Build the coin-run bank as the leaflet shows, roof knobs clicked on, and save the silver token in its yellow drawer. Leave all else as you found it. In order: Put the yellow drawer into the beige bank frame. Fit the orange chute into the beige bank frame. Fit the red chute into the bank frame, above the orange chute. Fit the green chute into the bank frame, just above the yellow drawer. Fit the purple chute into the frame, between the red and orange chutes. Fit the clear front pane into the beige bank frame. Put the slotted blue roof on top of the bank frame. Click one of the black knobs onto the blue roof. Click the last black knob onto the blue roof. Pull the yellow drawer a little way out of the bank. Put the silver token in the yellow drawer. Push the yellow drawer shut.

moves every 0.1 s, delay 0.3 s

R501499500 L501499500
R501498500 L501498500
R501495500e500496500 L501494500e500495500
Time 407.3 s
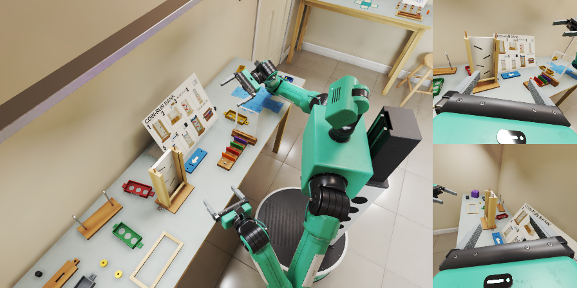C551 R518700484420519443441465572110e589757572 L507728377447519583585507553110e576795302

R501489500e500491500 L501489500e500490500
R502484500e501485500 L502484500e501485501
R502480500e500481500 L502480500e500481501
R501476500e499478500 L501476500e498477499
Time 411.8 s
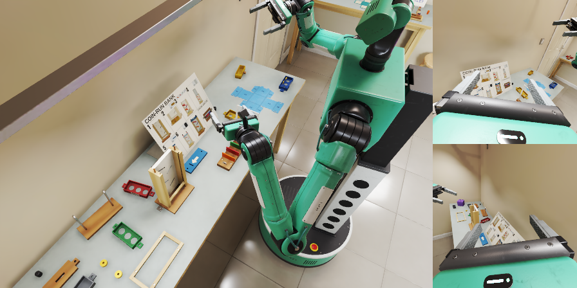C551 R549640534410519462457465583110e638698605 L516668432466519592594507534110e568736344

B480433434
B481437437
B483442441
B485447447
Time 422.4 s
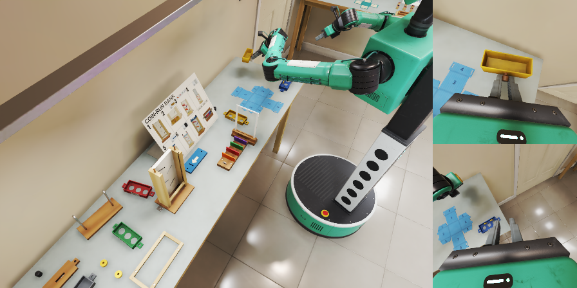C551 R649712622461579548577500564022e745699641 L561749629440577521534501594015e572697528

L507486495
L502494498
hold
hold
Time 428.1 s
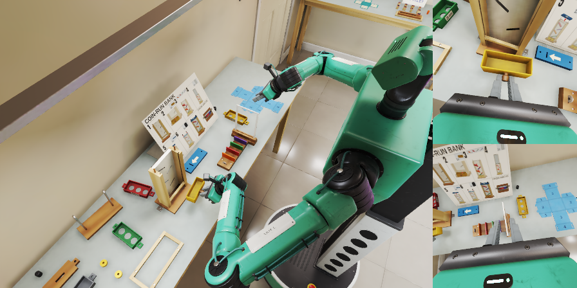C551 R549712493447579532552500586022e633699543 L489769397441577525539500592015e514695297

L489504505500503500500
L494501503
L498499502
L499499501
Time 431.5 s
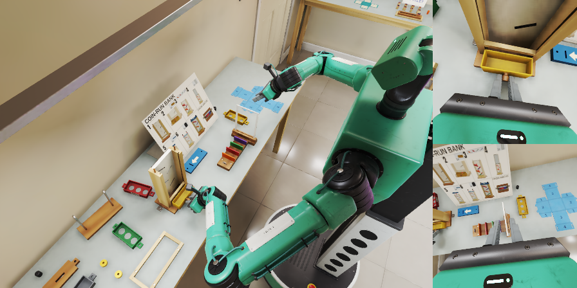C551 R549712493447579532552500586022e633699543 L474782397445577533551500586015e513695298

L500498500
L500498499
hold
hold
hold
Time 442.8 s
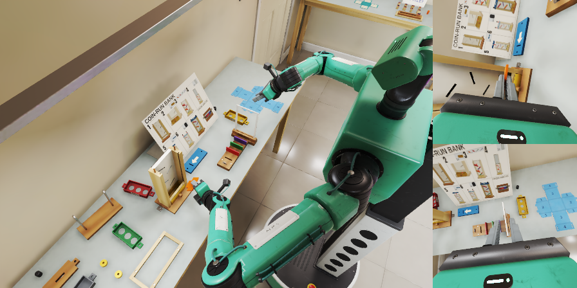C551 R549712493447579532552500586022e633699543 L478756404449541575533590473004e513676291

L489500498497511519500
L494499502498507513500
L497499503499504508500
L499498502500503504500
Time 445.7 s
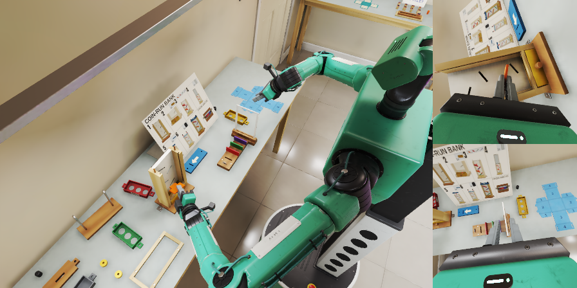C551 R549712493447579532552500585022e633699543 L463757401458525587478591464004e517683288

L493499504
L497499503
L500499501
hold
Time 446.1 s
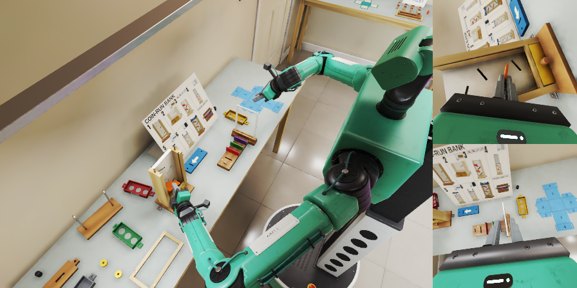C551 R549712493447579532552500586022e633699543 L458756403458525587478591464004e515683291

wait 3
L500499500
L499500500
L499500500
L499500501
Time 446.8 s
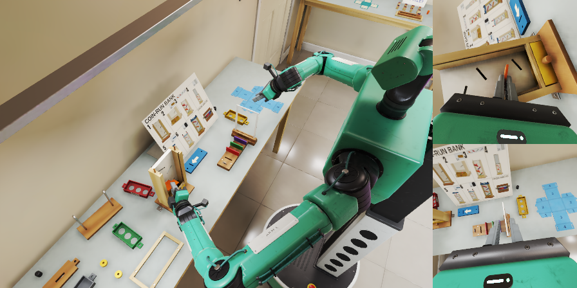C551 R549712493447579532552500586022e633699543 L457756404458525587478591464004e514683291

L500498501
L501496502
L500496503
L498499502
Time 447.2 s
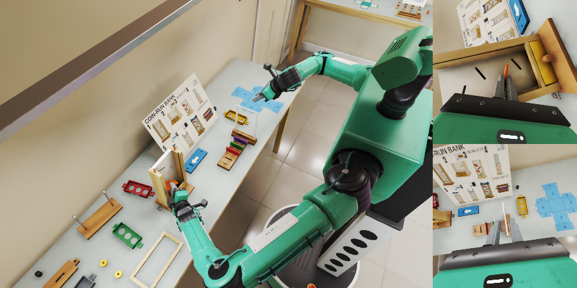C551 R549712493447579532552500586022e633699543 L456757404458525587478591464004e514683292

L497499503
L496499503500500501500
L496499503
L496499503
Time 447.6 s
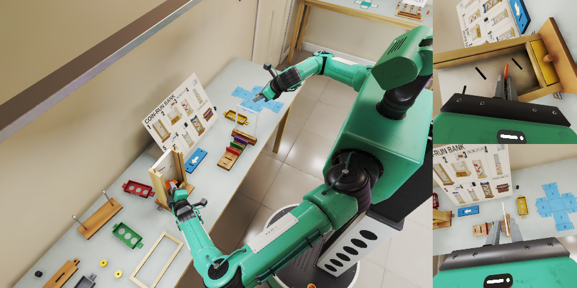C551 R549712493447579532552500586022e633699543 L456756404458525587478591463004e514683292

L497499502
L498498502
hold
hold
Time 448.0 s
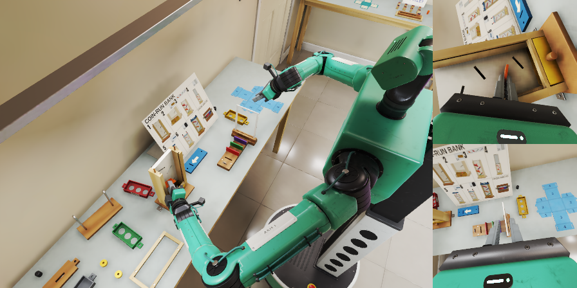C551 R549712493447579532552500586022e633699543 L454756406458525587478590463004e513684294

L501499500
hold
hold
L501499501
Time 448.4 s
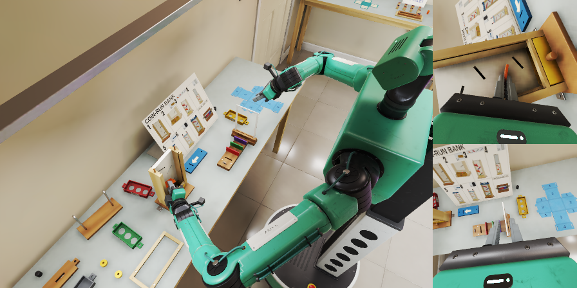C551 R549712493447579532552500586022e633699543 L454756406458525587478590463004e513684294

L500499501500500500517
hold
hold
hold
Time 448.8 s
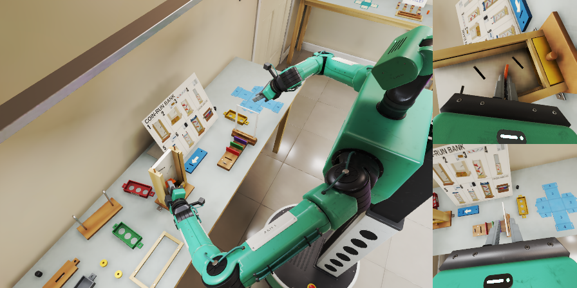C551 R549712493447579532552500586022e633699543 L454757406458525587478590464004e513684294

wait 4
L503498498
L506496491
L510494485
L517494481
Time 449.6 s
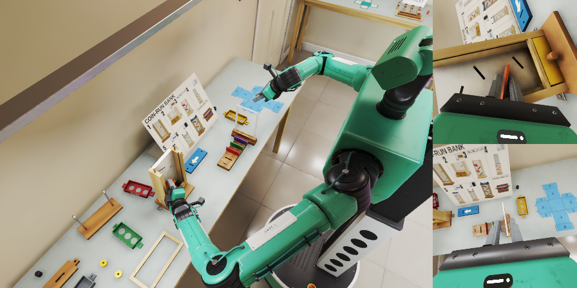C551 R549712493447579532552500586022e633699543 L453757406458525587478590464021e512684294

L524496482500499498500
L532498490501494490500
L537498501502490482500
L535498513504489479500e501498498
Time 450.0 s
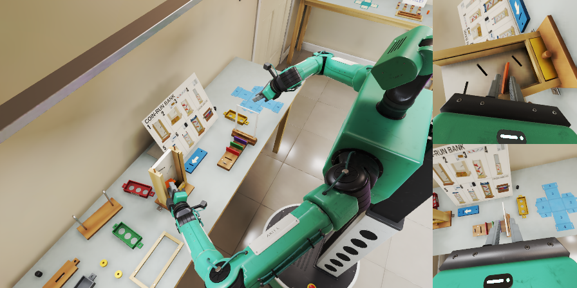C551 R549712493447579532552500586022e633699543 L457755400458525587478590463021e516682289

L530498520504488480500e490493510
L526499523504488481500e483491519
L529500528504486479500e478491527
L533499533505483477500e475495535
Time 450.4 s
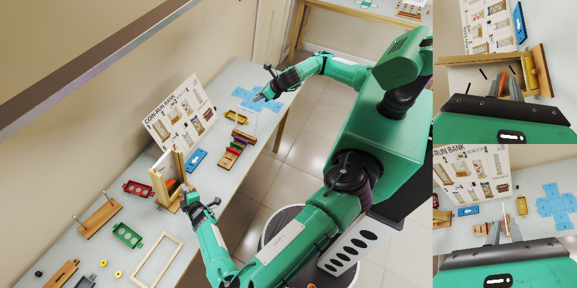C551 R549712493447579532552500585022e633699543 L470754399453532583502594465021e520681283

L535500538505482477500
L535501539505482478500
L534501540506482479500
L533501541506482480500
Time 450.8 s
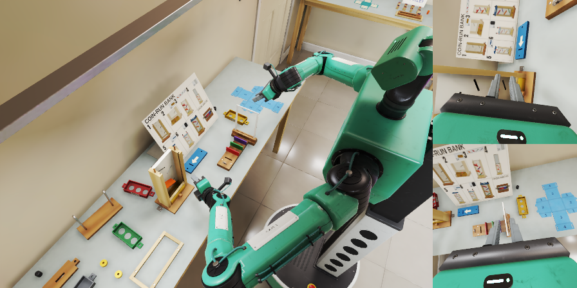C551 R549712493447579532552500585022e633699543 L482754411448542575537590475021e512678293

L532502541506482481500
L532503542507481481500
L532504542507480481500
L531505542507478481500
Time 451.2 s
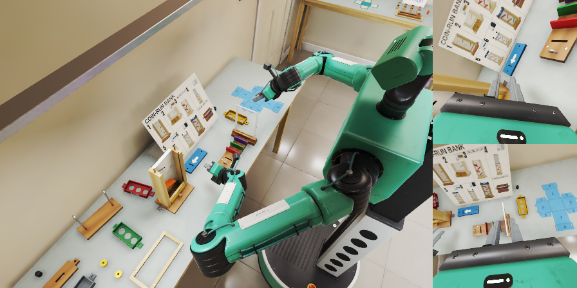C551 R549712493447579532552500585022e633699543 L496755428445554564567574495021e503683313

L530506542508476481500
L530509541509474480500
L528512538510471479500
L525515534511469479500
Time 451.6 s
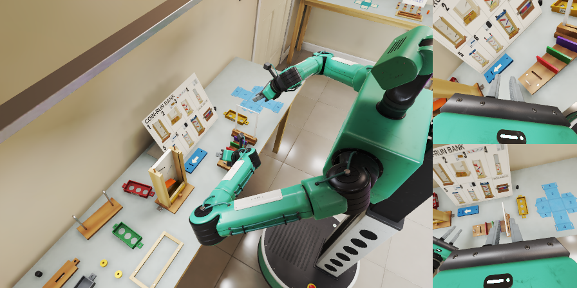C551 R549712493447579532552500585022e633699543 L510757446444564553582552524021e501694337

L519518526511468480500
L512521516511468481500
L505527508508478487500
L500532503504490494500
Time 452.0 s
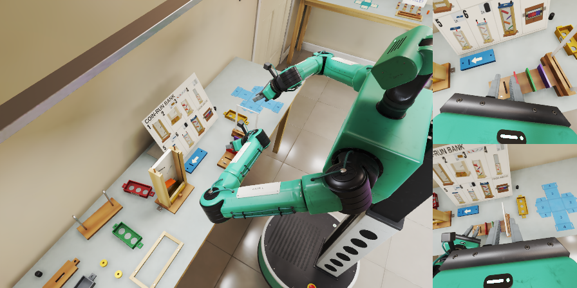C551 R549712493447579532552500585022e633699543 L521762462446575539575521563021e508710359

L498529500
L498522499500500500479
L499512499
hold
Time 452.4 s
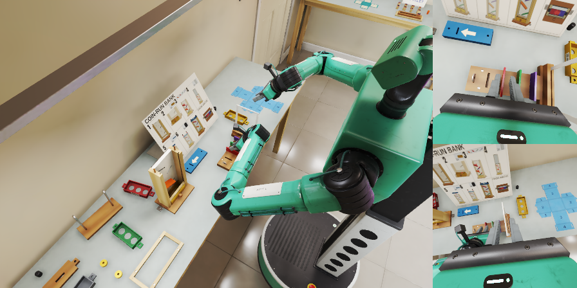C551 R549712493447579532552500586022e633699543 L524774467450581530553501585021e516722365

hold
hold
hold
hold
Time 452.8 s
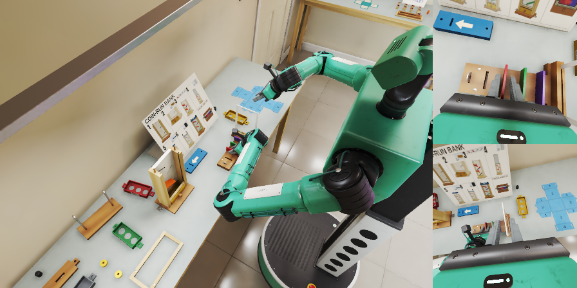C551 R549712493447579532552500586022e633699543 L524780467450582530552501585021e518724365

hold
hold
hold
hold
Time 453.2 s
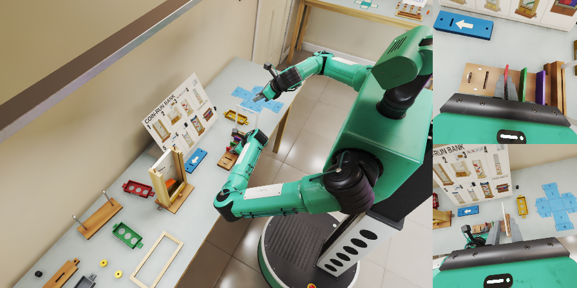C551 R549712493447579532552500586022e633699543 L524780467450582530552501585004e518724364

hold
L501499498
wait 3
L500491499
L499480498501499501500
L497470496504496502500
L494465492507492503500
